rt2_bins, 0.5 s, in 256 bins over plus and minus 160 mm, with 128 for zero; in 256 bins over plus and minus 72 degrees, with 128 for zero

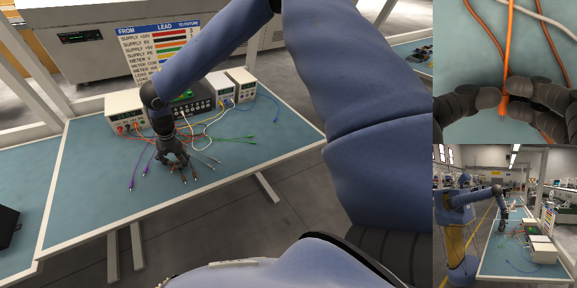R 602 49 8, -6 2 -100, -42 -91 0, 3, tips 0 -15 159, 15 9 161, -15 13 161. Base. Head -15 48. Camera 133 -23 640, 64 -17 -75, -26 -97 0

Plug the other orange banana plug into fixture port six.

0 128 127 158 127 129 120 255 128 128 128 128 128 128 128 128 128 128 128 128 128 128
